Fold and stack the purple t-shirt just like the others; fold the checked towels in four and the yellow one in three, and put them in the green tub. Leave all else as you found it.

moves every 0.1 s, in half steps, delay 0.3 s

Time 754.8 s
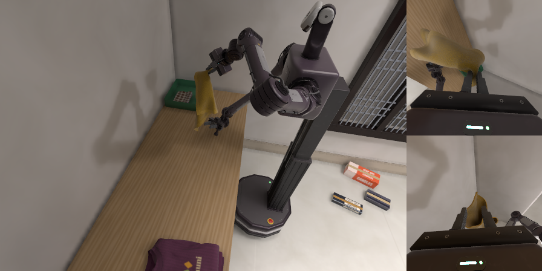C544 R517726507443455432577500436034e608688558 L514624495452571552451429552010e558588388

hold
hold
hold
hold
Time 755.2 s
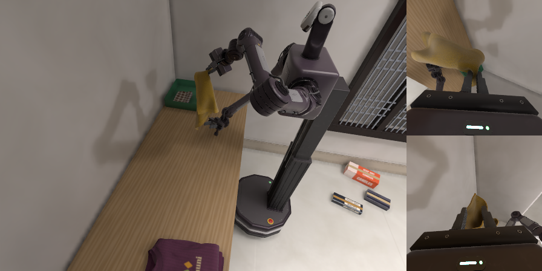C544 R517726507443455432577500436034e608688558 L514624495452571552451429552010e558588388

hold
hold
hold
hold
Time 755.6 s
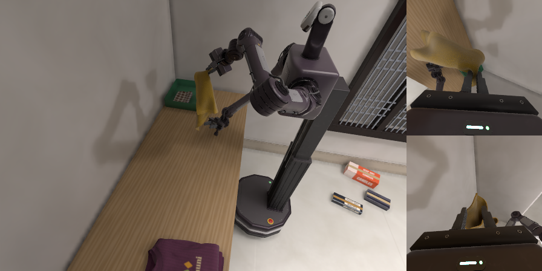C544 R517726507443455432577500436034e608688558 L514624495452571552451429552010e558588388

hold
hold
hold
hold
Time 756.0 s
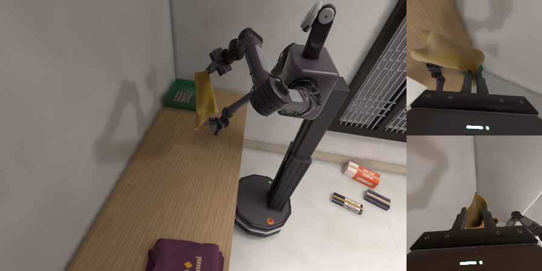C544 R517726507443455432577500436034e608688558 L514624495452571552451429552010e558588388

hold
hold
hold
hold
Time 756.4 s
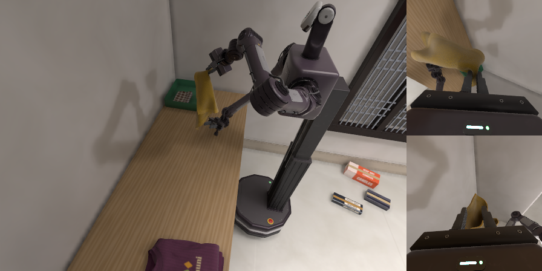C544 R517726507443455432577500436034e608688558 L514624495452571552451429552010e558588388

hold
hold
hold
hold
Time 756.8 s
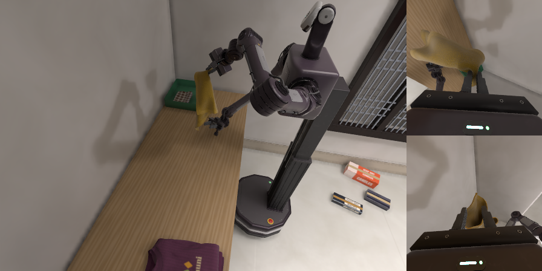C544 R517726507443455432577500436034e608688558 L514624495452571552451429552010e558588388

hold
hold
hold
hold
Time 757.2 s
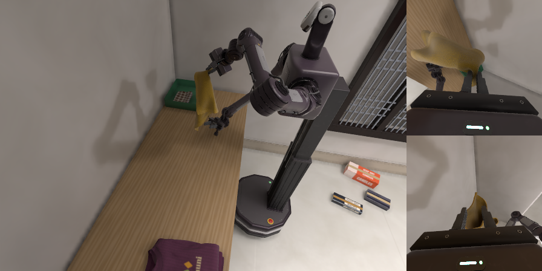C544 R517726507443455432577500436034e608688558 L514624495452571552451429552010e558588388

hold
hold
hold
hold
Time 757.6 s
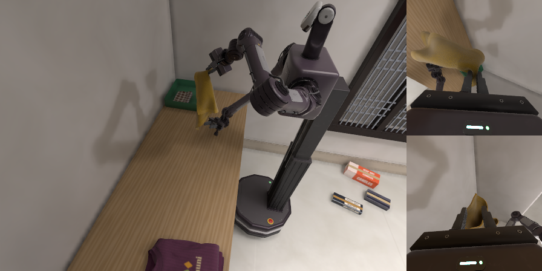C544 R517726507443455432577500436034e608688558 L514624495452571552451429552010e558588388

hold
hold
hold
hold
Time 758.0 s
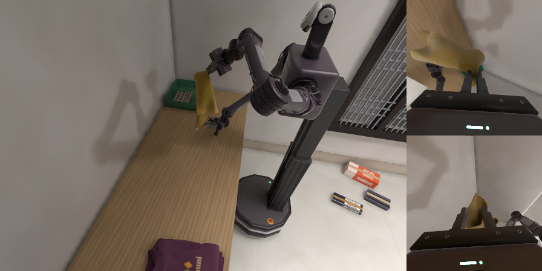C544 R517726507443455432577500436034e608688558 L514624495452571552451429552010e558588388

hold
R503496501 L504496500
R502494499498498501500 L507496501
R503492497496498502500 L509494505
R502488495496498502500 L510490508
R502486495497496503500 L512488508
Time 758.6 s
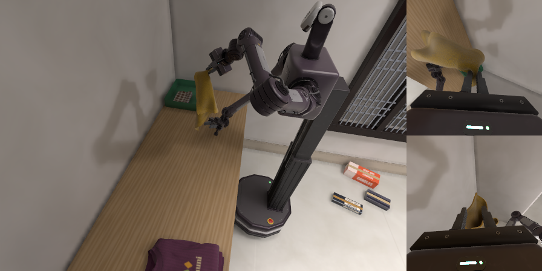C544 R516725507443454431577500436034e607687558 L514624495452571552451429552010e558588388

R499484494495496504500 L515488509
R499484492495496504500 L515488509
R500484489495496504500 L512490508
R500482489495496502500 L512490508e501488508
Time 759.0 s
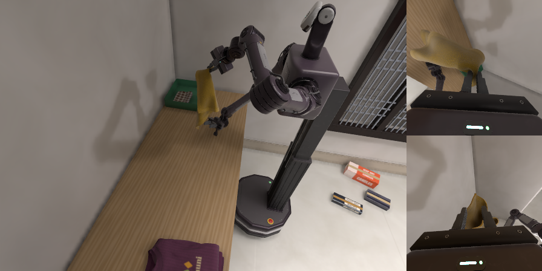C544 R516723506446451432578500438034e605687557 L516622497452571552451429552010e558586389

R498482490495496502500 L512490508
R498482490495496504500 L512490508
R500484489495496504503 L510490507
R498484490497496503500 L509492505
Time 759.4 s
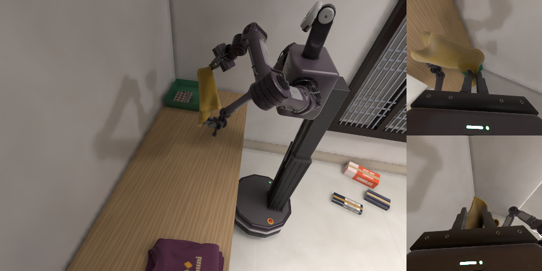C544 R515720504449447432580499441034e603686556 L518620498452571551451430552010e558584391

R497482488497496503500 L509494505
R497482488495496504500 L508494503
R497482488495496502500 L508494503
R496480486495496502500
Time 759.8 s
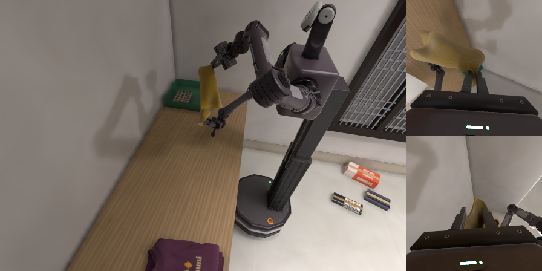C544 R514716501453444432582500443037e600685554 L520619500452571552451429552010e558583392

R496480486495496504500
R497482488
R496482486
R495482485
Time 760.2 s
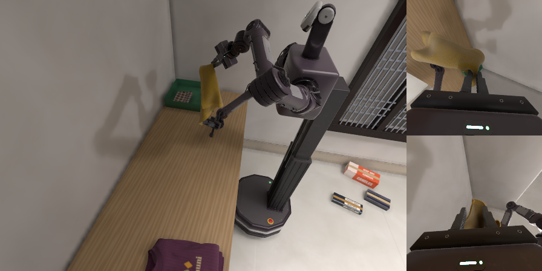C544 R512713498457440433584500446037e597683552 L520618500452571552451429552010e558582392

R493482485
R493482484
R492482482
R490480483 L503498501
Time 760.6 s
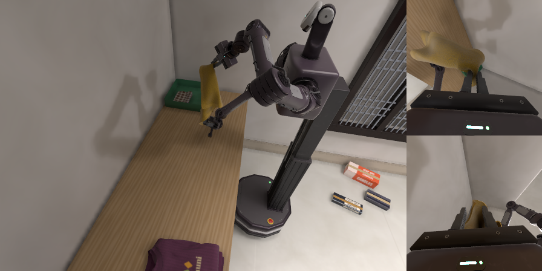C544 R510710495457440433584500446037e597684551 L520618500452571552451429552010e558582392

R490482483
R493482484
R493484485
R496488491
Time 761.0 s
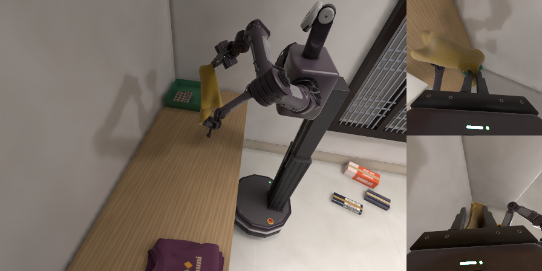C544 R508706491457440433584500446037e596683550 L520618500452571552451429552010e558582392

R499492494
hold
hold
hold
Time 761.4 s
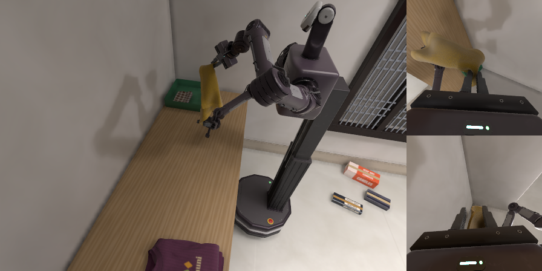C544 R506704488457440433584500446037e596683548 L520618500452571552451429552010e558582392

hold
hold
L505498502
hold
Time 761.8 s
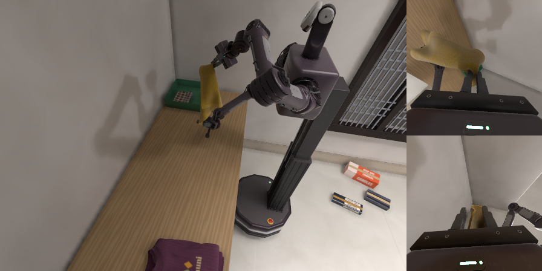C544 R506704488457440433584500446037e596683548 L520618500452571552451429552010e558582392

R505496502
hold
hold
hold
R503498501
